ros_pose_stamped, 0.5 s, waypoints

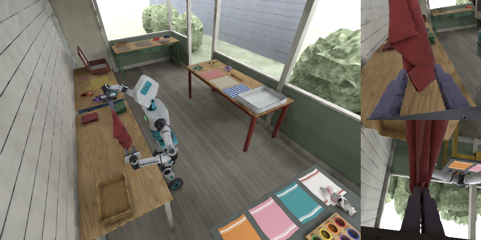R 415 -21 590, 0 88 -47, -100 -1 0, 3. L 392 240 323, 1 -98 -21, -100 -1 0, 50. Base. Camera 389 1420 1506, -31 -71 -64, -90 44 -5
right_pose: {position: {x: 0.4153, y: -0.0205, z: 0.5904}, orientation: {x: -0.607, y: 0.604, z: 0.366, w: 0.364}}
right_gripper: {position: 0.0032}
left_pose: {position: {x: 0.3922, y: 0.2400, z: 0.3231}, orientation: {x: 0.552, y: -0.546, z: 0.448, w: 0.443}}
left_gripper: {position: 0.0503}
base: {forward: 0.0000, left: 0.0000, turn_left: 0.000}

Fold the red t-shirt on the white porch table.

right_pose: {position: {x: 0.4387, y: -0.0192, z: 0.5904}, orientation: {x: -0.561, y: 0.648, z: 0.338, w: 0.389}}
right_gripper: {position: 0.0056}
left_pose: {position: {x: 0.4095, y: 0.2247, z: 0.3313}, orientation: {x: 0.590, y: -0.505, z: 0.478, w: 0.410}}
